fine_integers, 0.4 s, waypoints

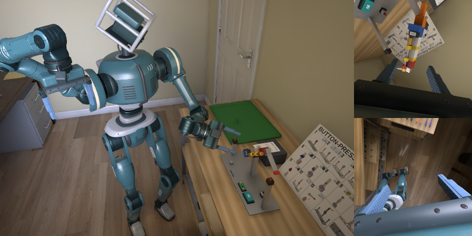R 328 -351 547, 0 0 -100, 0 -100 0, 110. L 565 159 277, 70 63 -34, -31 70 64, 66. Base. Camera 1025 -483 916, -66 50 -56, 63 78 -4
32833,-35087,54749,31409,-13,1,11000,56539,15888,27676,222,20535,9737,6646,0,0,0

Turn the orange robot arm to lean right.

done
